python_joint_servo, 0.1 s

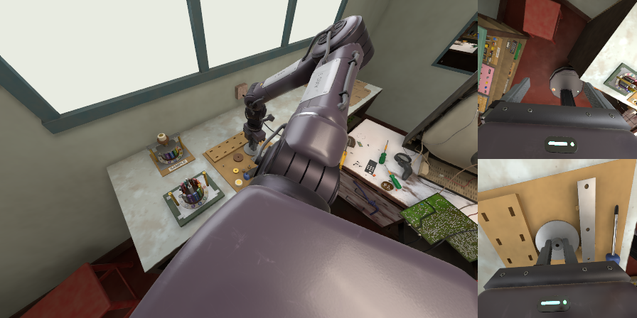R joints 10 111 -54 97 -45 16 31, 276 -603 31, 0 0 -100, -87 49 0, 22. L joints 146 26 -133 95 -75 48 146, 494 179 336, 0 0 -100, 0 -100 0, 110. Torso joints 727. Base. Head -63 50. Camera 89 -71 613, 28 -57 -77, -89 -45 0
right.servo_j([0.180, 1.933, -0.935, 1.686, -0.794, 0.273, 0.536])
right.gripper.move(0.022)
left.servo_j([2.556, 0.446, -2.318, 1.653, -1.309, 0.833, 2.550])
left.gripper.move(0.110)
torso.move(0.727)
base.move(0.000, 0.000, 0.000)
head.move(-1.106, 0.880)

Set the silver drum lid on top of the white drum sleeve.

right.servo_j([0.184, 1.941, -0.935, 1.694, -0.795, 0.275, 0.540])
right.gripper.move(0.015)
head.move(-1.105, 0.879)
